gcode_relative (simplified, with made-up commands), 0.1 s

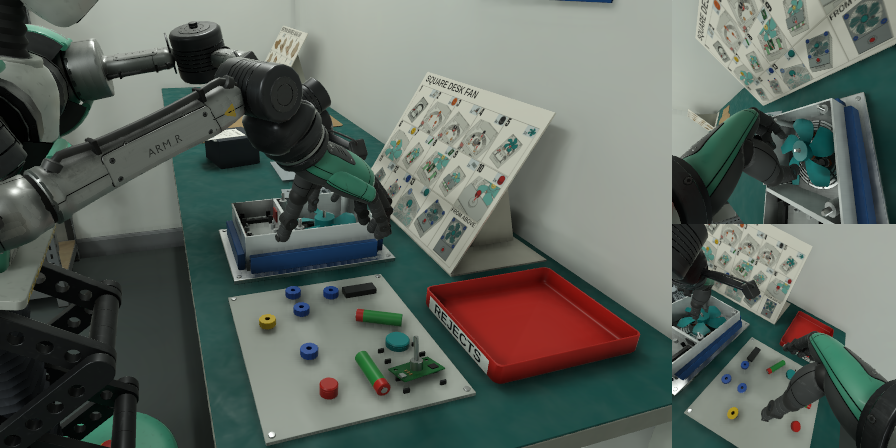R 462 -302 165, -4 30 -95, 99 12 -1, 96, tips 15 -10 124, 21 101 126, 4 105 125, -12 105 122, -28 102 104. L 543 -24 81, -17 24 -95, -84 -54 1, 29, tips 15 -16 125, 15 -77 125, 6 -44 74, -10 -40 66, -21 -39 60. Base. Camera 288 -856 433, 29 86 -42, 95 -31 2

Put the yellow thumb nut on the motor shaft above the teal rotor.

T1 G91 G1 X-1.9 Y1.8 Z-4.6 A-0.2 B-0.5 C3.0 S76.0
T1 M100 (thumb) 0.1 4.7 0.5
T1 M100 (middle) 0.0 -1.8 0.1
T1 M100 (ring) 0.0 -1.3 0.1
T1 M100 (little) 0.0 2.3 -0.6
T2 G91 G1 X-2.5 Y10.2 Z4.5 A-1.0 B-0.7 C-1.5 S29.6
